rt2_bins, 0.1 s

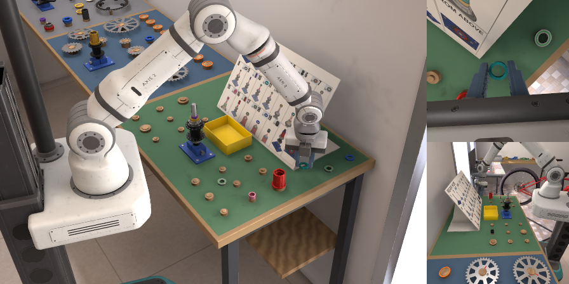R 633 -15 47, 8 16 -98, 88 -47 0, 26. Camera 106 -1068 1023, 19 77 -61, 97 -26 -3

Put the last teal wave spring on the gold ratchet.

0 114 138 138 128 128 128 207
